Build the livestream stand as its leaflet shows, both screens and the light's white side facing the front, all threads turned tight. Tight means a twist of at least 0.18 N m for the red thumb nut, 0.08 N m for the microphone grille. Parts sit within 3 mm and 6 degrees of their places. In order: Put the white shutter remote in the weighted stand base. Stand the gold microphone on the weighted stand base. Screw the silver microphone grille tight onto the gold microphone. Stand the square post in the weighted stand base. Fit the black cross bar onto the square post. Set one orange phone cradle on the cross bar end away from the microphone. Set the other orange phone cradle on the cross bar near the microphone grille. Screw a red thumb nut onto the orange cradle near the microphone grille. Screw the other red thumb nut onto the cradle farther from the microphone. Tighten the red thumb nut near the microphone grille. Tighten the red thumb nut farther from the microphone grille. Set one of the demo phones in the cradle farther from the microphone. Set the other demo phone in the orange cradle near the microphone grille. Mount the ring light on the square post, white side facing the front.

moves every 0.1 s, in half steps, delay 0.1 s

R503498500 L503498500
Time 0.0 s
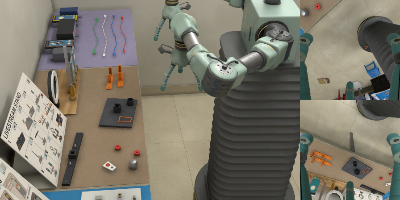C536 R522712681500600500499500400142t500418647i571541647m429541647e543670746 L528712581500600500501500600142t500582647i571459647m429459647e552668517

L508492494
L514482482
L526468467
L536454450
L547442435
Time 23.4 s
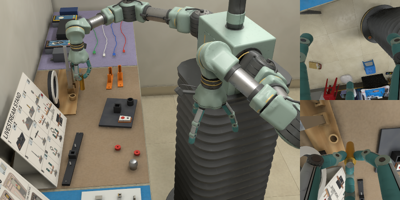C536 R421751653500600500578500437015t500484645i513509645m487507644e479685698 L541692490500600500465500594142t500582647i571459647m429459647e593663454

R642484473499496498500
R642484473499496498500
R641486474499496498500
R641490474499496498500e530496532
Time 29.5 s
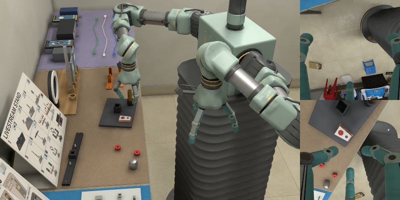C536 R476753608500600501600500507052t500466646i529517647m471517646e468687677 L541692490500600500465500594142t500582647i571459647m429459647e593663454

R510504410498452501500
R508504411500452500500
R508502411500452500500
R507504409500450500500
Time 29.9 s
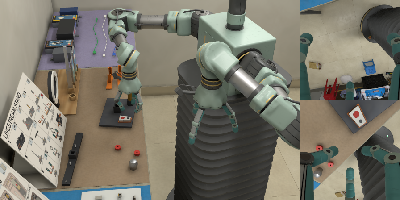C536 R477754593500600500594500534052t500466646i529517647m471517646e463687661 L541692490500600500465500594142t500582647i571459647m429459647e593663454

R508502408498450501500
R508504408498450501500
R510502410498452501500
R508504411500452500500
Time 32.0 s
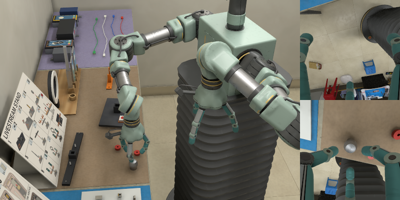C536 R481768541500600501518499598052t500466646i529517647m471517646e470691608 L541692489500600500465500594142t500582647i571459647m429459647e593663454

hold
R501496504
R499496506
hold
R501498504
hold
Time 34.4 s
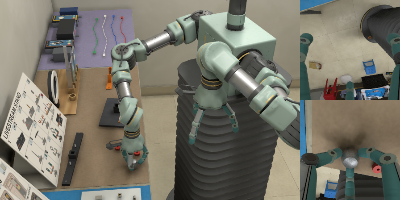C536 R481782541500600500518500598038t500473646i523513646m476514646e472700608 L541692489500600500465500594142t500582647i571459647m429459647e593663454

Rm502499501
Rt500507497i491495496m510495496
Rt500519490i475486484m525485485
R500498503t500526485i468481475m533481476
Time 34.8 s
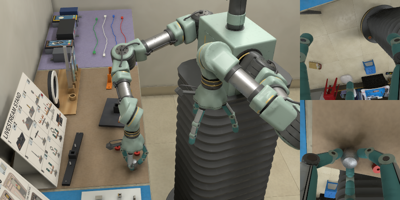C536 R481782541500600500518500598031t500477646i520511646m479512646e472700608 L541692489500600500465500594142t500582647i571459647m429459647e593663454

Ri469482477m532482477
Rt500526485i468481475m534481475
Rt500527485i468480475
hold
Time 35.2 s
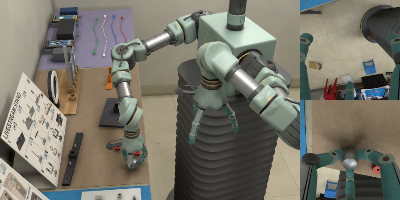C536 R480782541500600500518500598029t500478645i518511645m480512645e472700608 L541692489500600500465500594142t500582647i571459647m429459647e593663454

Ri467480475m534480474
R502494503
R502482503500498500500
R502464506500494500500
R499448516500484500500
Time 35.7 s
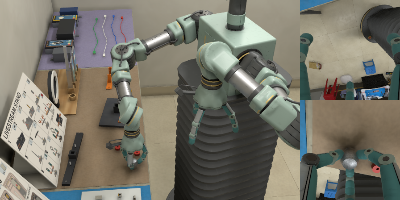C536 R480780541500600500517500599029t500478645i518511645m480512645e471698608 L541692489500600500465500594142t500582647i571459647m429459647e593663454

R499440530500472500500
R499440550500462500500
R499446567500454500500
R497454578500452500500
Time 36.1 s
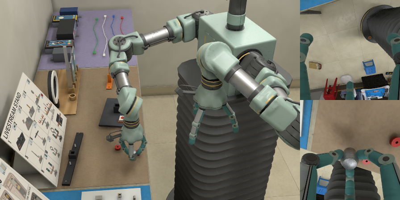C536 R480771548500600500498500600029t500478645i518511645m480512645e468690614 L541692489500600500465500594142t500582647i571459647m429459647e593663454

R496460584500450500500
R497466586500450500500
R496468588502450499500
R496472588502452499500
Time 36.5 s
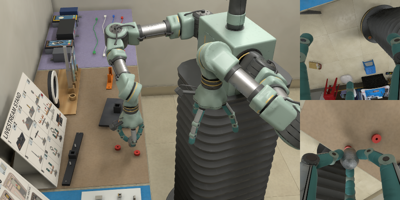C536 R479765561499600499470500595029t500478645i518511645m480512645e464683627 L541692490500600500465500594142t500582647i571459647m429459647e593663454

R496472588502452499500
R496474588500452500500
R496472591500450500500
R498474590500450500500
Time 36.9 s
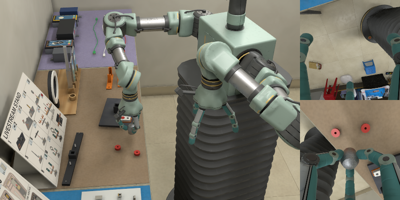C536 R478761575500600500445500583029t500478645i518511645m480512645e462677640 L541692489500600500465500594142t500582647i571459647m429459647e593663454

R498472590502450499500
R496474588502450499500
R496474588500450500500t500526485m535481474
R495474589500452500500
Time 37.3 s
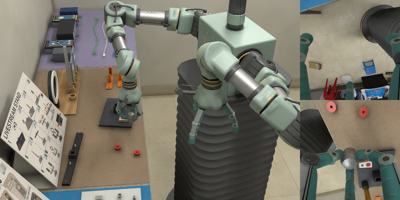C536 R477757590500600500424500564029t500478645i518511645m480512645e463671654 L541692490500600500465500594142t500582647i571459647m429459647e593664454

R495474589500452500500
R496474588500452500500
R496474588502450499500
R496474588502450499500
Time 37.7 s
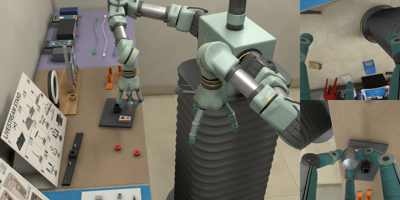C536 R476753604500600499409500541029t500478645i518511645m480512645e466666668 L541692490500600500465500594142t500582647i571459647m429459647e593664454

R496474588502450499500
R496474588500450500500
R496474588500450500500
R498474590500450500500e548496591
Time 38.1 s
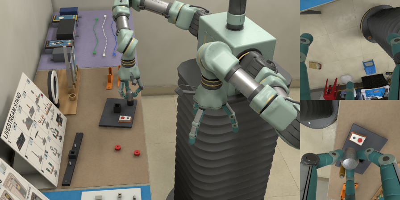C536 R475749618500600500401500514029t500478645i518511645m480512645e472662683 L541692490500600500465500594142t500582647i571459647m429459647e593664454

R498476590500450500500e552508593
R498480590500450500500e555524596
R495488589500450500500e557528587
R495500587501450502500e556538578
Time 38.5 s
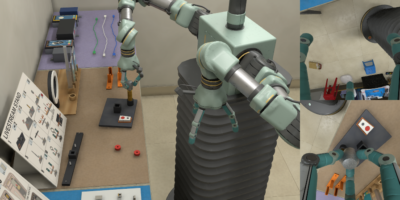C536 R474746633500600499401500486029t500478645i518511645m480512645e482664700 L541692490500600500465500594142t500582647i571459647m429459647e593663454

R497516578501452502500e551538569
R499534557503458500500e531536544
R500544532502468499500e511528519
R500536514
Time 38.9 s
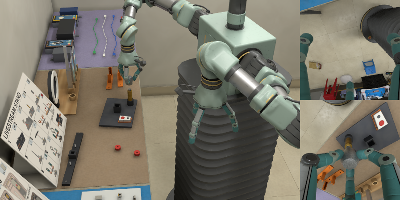C536 R473750643500600500407500462029t500478645i518511645m480512645e488670709 L541692490500600500465500594142t500582647i571459647m429459647e593663454

R501520504500490500500
R501506502
hold
hold
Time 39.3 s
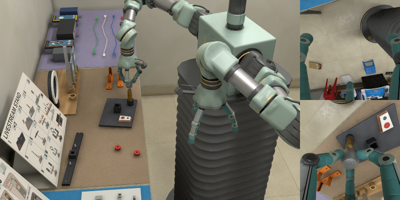C536 R473753644501600500409500458029t500478645i518511645m480512645e488672709 L541692490500600500465500594142t500582647i571459647m429459647e593663454

hold
hold
R502498499
hold
R503498498
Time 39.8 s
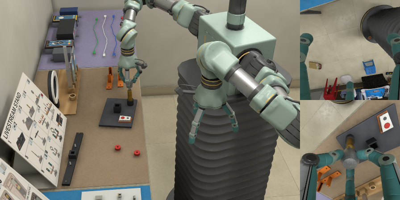C536 R473753644500600500409500458029t500478645i518511645m480512645e488672709 L541692490500600500465500594142t500582647i571459647m429459647e593663454

hold
hold
Ri468479474
hold
hold
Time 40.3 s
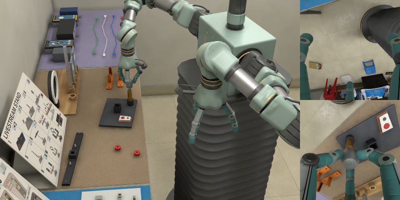C536 R473753643500600500409500458029t500478645i518511645m480512645e488672708 L541692490500600500465500594142t500582647i571459647m429459647e593663454

R501500502
R500502503
R500506503
R501508502
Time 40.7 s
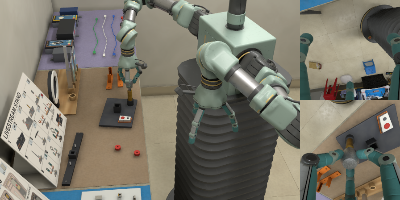C536 R473754643500600500409500458028t500478645i519511645m481512645e488672708 L541692490500600500465500594142t500582647i571459647m429459647e593663454

R501512502
R501514502
R501516502
R503514500
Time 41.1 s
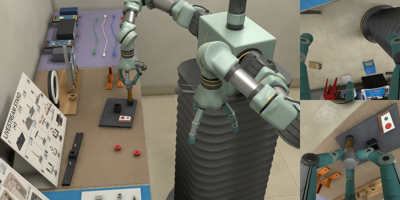C536 R473756644501600500409501458028t500478645i519511645m481512645e487673708 L541692490500600500465500594142t500582647i571459647m429459647e593663454

R503510500
hold
hold
hold
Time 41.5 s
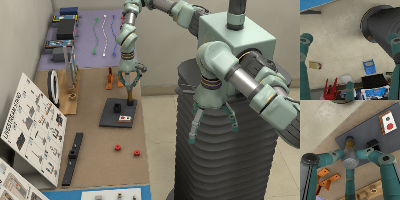C536 R473758643500600500409500458028t500478645i519511645m481512645e487674708 L541692490500600500465500594142t500582647i571459647m429459647e593663454

hold
R499502498t500523488i470482478m531482478
R497506495500508500500t500521489i472483480m529484480
R497506495500544500500t500519491i473484483m528485482
R498506497500586500500i475485483m526485483
R498506501500620500500t500518491i475486484m525486484
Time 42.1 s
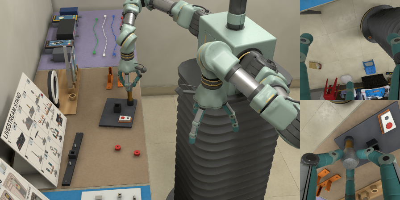C536 R472758643500600500405501469029t500477645i519510645m481512645e486674707 L541692490500600500465500594142t500582647i571459647m429459647e593663454

R498506501500634500500t500518492i476486485m525487485
R498506501500640500500m524487486e500520500
R500506500500640500500t500517493i477487486
R501506502501640502500
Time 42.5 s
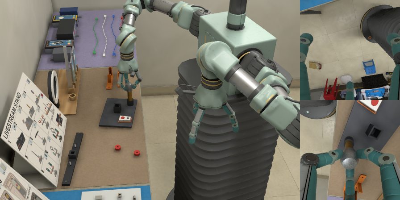C536 R472758643501600500409501541029t500477645i519510645m481511644e487677708 L541692490500600500465500594142t500582647i571459647m429459647e593664454

R501506502501640502500m523488487
R501506502500642500500
R500506500498642501500i477488486
R500506500498642501500e501516502
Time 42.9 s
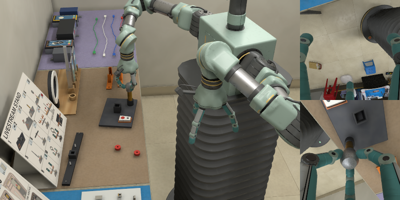C536 R472758643501600500464500593029t500477645i519510645m481511644e487681709 L541692490500600500465500594142t500582647i571459647m429459647e593664454

R500506500501640502500
R501506502500640500500
R498506501500640500500
R498506501500642500500
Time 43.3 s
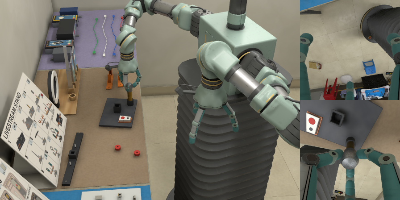C536 R472758643501600500540499591029t500477645i519511644m481512644e488683709 L541692490500600500465500594142t500582647i571459647m429459647e593663454

R498506501501642502500
R501504502501642502500
R501504502501642502500e501514502
R501504502498640501500i477488487m522487488
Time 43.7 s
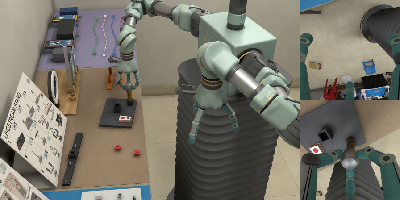C536 R472758643501600500593499536029t500477645i519511644m481512644e488686710 L541692490500600500465500594142t500582647i571459647m429459647e593663454

R501504502498640501500
R501504502500640500500
R500506500500642500500
R498506501500642500500
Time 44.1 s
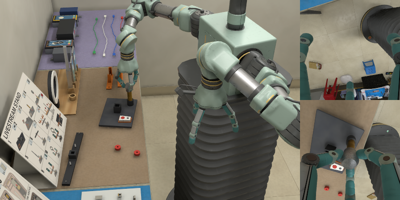C536 R472758643500600500591500459029t500477645i519511644m480512645e489688710 L541692490500600500465500594142t500582647i571459647m429459647e593663454

R500504500500642500500e501514502
R498504501500640500500
R500504503500640500500
R500504500500640500500
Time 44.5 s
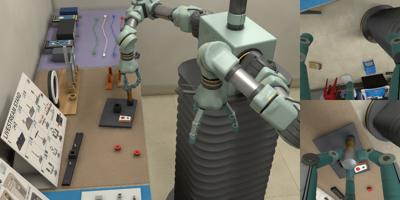C536 R472758643501600500536500407029t500477645i519511644m480512645e489690710 L541692490500600500465500594142t500582647i571459647m429459647e593664454

R501504502498634501500
R501504502498598501500
R501504502498556501500
hold
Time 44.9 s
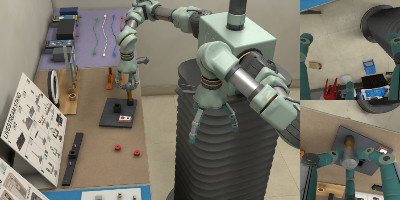C536 R472758643500600500470500405029t500477645i519511644m480512645e490693711 L541692490500600500465500594142t500582647i571459647m429459647e593664454

hold
R500504500500502500500
hold
hold
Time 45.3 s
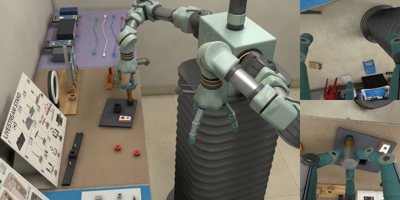C536 R472758643500600500465500406029t500477645i519511644m480511645e490693711 L541692490500600500465500594142t500582647i571459647m429459647e593664454

hold
R503500505t500509497i488494495m512493495
R506496508t500499500i499500500m501500500
Rt500498500i501501500m499501500
R505498504500494500500t500498500i502501500m498501500
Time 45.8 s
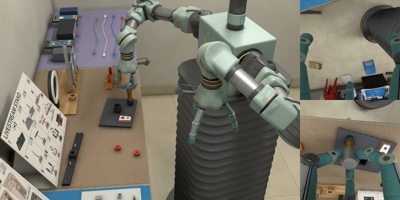C536 R473758643500600500465500406032t500476646i520511645m479512645e491693711 L541692490500600500465500594142t500582647i571459647m429459647e593664454

R504498502500458500500t500498500
R504498502500416500500m499501500
R503496500498382501500e496480498
R503496500498368501500
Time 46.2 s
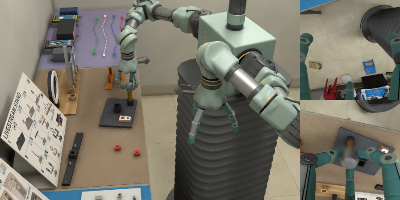C536 R473758644501600500491500400036t500473646i521512645m477513645e491692711 L541692490500600500465500594142t500582647i571459647m429459647e593664454

R501498502498364501500
R501498502500362500500
R501498502500362500500
R500498500500362500500
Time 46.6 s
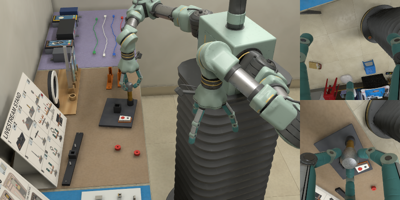C536 R473758644500600500562500422036t500473646i521512645m477513645e490689711 L541692490500600500465500594142t500582647i571459647m429459647e593663454

R503498500500362500500i501500500
R502498499498362501500e493482493
R503498500498362501500i501501500
R503498500498362501500
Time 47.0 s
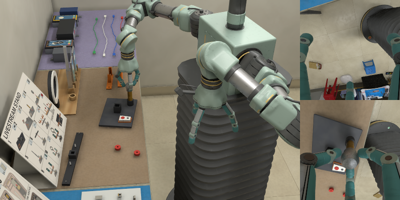C536 R473758643501600500599499488037t500473646i522512645m477513645e490686711 L541692490500600500465500594142t500582647i571459647m429459647e593663454

R503498500500364500500
R501498502500364500500
R501498502500362500500
R501496502498362501500
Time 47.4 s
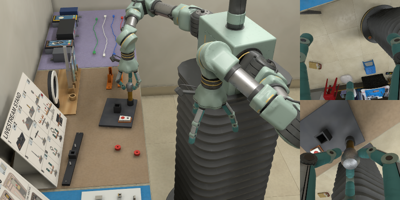C536 R473758644501600500579499561037t500473646i523513645m477513645e489684711 L541692490500600500465500594142t500582647i571459647m429459647e593663454

R503498500498362501500e493482493
R503498500498362501500
R503498500500362500500
R503498500500362500500
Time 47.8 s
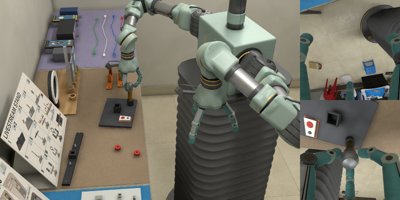C536 R473758644501600500514500599037t500473646i523513645m477513645e489682710 L541692490500600500465500594142t500582647i571459647m429459647e593663454

R500498500500362500500
R500498500498362501500t500499500i501501500m499501500
R501498502498362501500t500498501i502501501m498501501e495478493
R501496502500364500500t500498501i503501502
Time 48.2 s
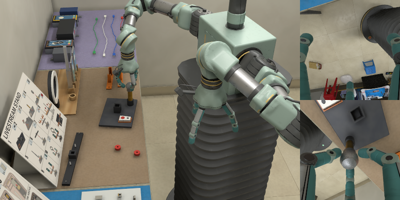C536 R473758643501600500440500580038t500473646i523514645m477514645e488679710 L541692490500600500465500594142t500582647i571459647m429459647e593663454

R503496500500364500500t500498501m498501501
R503498500500362500500i502501501
R503498500500362500500t500499500
R501498502500368500500
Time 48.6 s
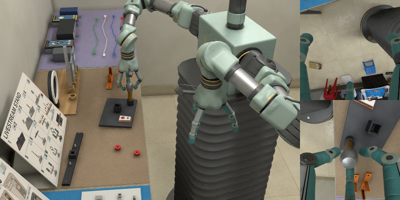C536 R473758643500600500401500515043t500471647i526515647m475515646e487676709 L541692490500600500465500594142t500582647i571459647m429459647e593663454

R501498502500406500500m499500500
R501498502500448500500
hold
R503498500500494500500
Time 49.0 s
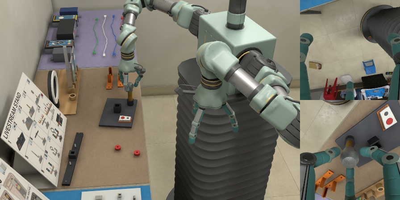C536 R473758644500600500406501466044t500470647i526515647m474515647e487675708 L541692490500600500465500594142t500582647i571459647m429459647e593663454

hold
hold
hold
Rt500505500i495497500m504498500
hold
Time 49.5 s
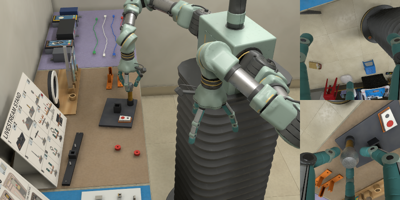C536 R473758643500600500407501464044t500470647i526515647m474515647e487675708 L541692490500600500465500594142t500582647i571459647m429459647e593663454

Rt500505500i495497500m504498500
Rt500505500i495497500m504498500
Rt500505500i495497500m504498500
Rt500500499i499500500m502499500
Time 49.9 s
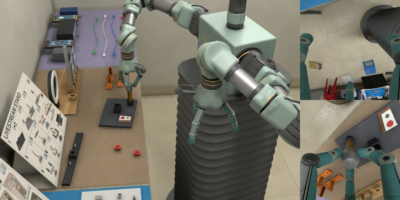C536 R473758643501600500407501464033t500476647i521512648m478513647e487675708 L541692490500600500465500594142t500582647i571459647m429459647e593663454

Rt500508496i489494494m510494495
Rt500517492i479488488m520488489
Rt500523489i473484482m526485483
Rt500516493i480488489m519489490
R502498499t500515494i481489490m518490491
